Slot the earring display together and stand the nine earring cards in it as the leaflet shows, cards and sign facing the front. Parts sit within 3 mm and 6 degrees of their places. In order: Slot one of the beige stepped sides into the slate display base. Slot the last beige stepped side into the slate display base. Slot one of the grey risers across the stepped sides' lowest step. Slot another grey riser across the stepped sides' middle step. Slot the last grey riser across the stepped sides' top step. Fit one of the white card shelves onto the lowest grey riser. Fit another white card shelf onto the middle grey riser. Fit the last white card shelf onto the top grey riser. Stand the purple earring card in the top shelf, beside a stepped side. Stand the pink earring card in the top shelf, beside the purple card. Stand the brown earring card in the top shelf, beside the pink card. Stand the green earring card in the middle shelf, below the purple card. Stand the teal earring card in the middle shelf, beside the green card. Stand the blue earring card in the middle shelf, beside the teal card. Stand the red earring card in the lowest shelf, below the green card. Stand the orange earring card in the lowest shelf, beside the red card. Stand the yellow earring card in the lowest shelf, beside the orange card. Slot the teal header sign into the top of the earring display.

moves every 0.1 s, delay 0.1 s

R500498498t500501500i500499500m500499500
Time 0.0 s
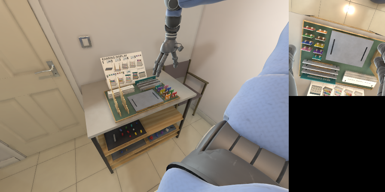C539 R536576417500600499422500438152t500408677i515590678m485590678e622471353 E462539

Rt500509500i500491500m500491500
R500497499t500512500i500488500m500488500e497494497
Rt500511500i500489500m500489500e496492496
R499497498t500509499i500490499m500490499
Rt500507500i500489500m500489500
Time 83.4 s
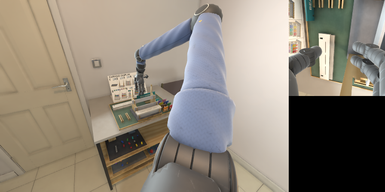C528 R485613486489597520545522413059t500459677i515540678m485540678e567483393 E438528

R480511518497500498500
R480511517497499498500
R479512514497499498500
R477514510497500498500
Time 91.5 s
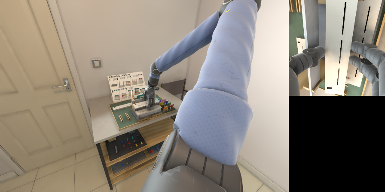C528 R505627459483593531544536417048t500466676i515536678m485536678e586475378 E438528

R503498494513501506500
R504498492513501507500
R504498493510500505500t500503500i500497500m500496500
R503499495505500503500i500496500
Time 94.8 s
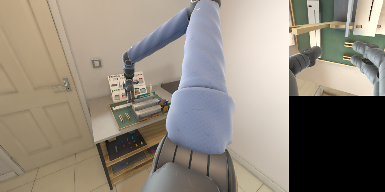C528 R465614457489597521544524414058t500459676i515540678m485540678e557473390 E438528

R480516526495499498500
R484519528495500498500
R486521529495500498500
R489523528495500498500e463529521
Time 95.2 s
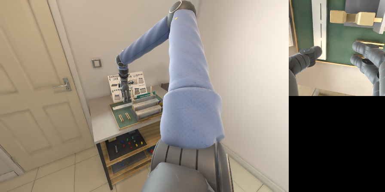C528 R456621468494599512546514412058t500459676i515540678m485540678e539480398 E438528

R491524527496500498500e464531520
R492525526496500498500e462530517
R493526524495500498500e460530515
R494527521495500498500e461532514
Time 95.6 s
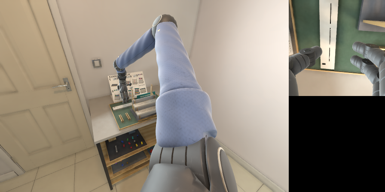C528 R451633480498600503546504411058t500459676i515540678m485540678e522490405 E438528

R497524514497500498500e472530512
R499518507e485523509
R500509501e493513505
R500501498
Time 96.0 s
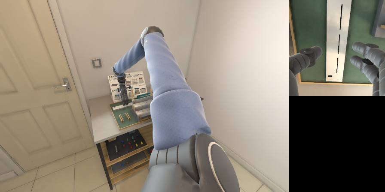C528 R450644487501600497546497411058t500459676i515540678m485540678e511500409 E438528

hold
hold
hold
hold
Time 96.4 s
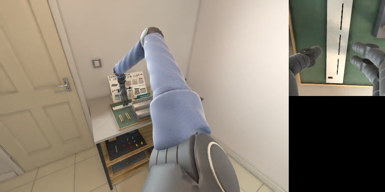C528 R449645487501600498546498411058t500459676i515540678m485540678e511501410 E438528

R501498499
R501498499
hold
hold
R502504499
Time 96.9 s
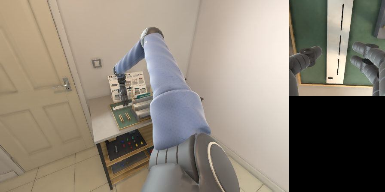C528 R449645487501600498546498411058t500459676i515540678m485540678e511501410 E438528

R503509499
R503511499
R501511499
R500510499
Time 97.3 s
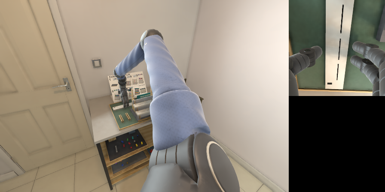C528 R450650488501600498546498411058t500459676i515540678m485540678e511503410 E438528

R500509499
R501505498
hold
Rt500505500i500495500m500495500
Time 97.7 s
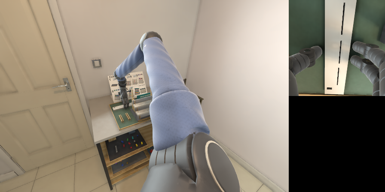C528 R450653488501600498546498411058t500459676i515539678m485539678e510505412 E438528

Rt500505500
Ri500495500m500495500
Rt500505500i500495500m500495500
Rt500505500m500495500
Ri500494500m500495500
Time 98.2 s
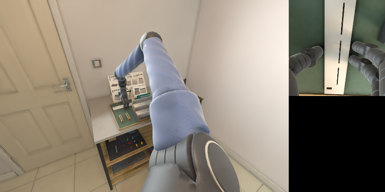C528 R450653488501600498546498411053t500461677i515539678m485535678e510506412 E438528

Rt500505500m500500499
Rt500505500m500501500
Rt500501500
Ri500494499
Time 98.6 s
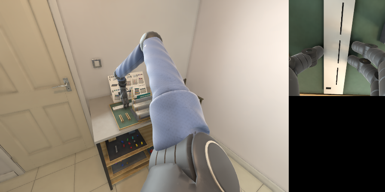C528 R450653488501600498546498411050t500463677i515538679m485533678e510505412 E438528

hold
Ri500494500
Ri500495500
Rt500505499i500497499m500496499
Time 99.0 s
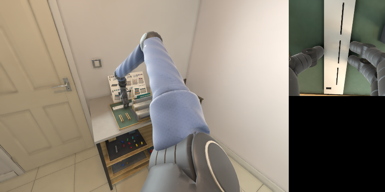C528 R450653488500600499546499411048t500463677i515533678m485534678e510505412 E438528

Rt500517496i500489497m500487497
Rt500528491i500480494m500480494
Rt500531489i500479493m500479493
Rt500531489i500479494m500479494
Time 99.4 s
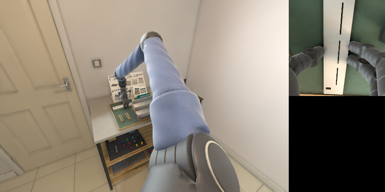C528 R450653488500600499546499411043t500465676i515530677m485530677e510505412 E438528

R501500497499500499500
hold
hold
hold
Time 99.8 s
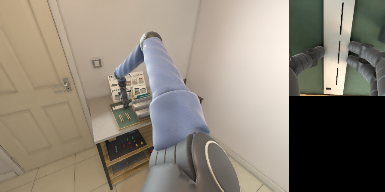C528 R450653488501600499546499411043t500465676i515530677m485530677e510505411 E438528

R502494498
R502487498
R501473499
R501462499501500500500
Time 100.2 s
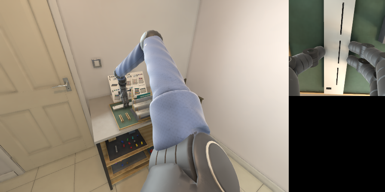C528 R450650488501600498546498411043t500466676i515531678m485531678e510504411 E438528

R502451499502500501500
R505446500503500501500
R507444501503500502500
R509445499503500502500
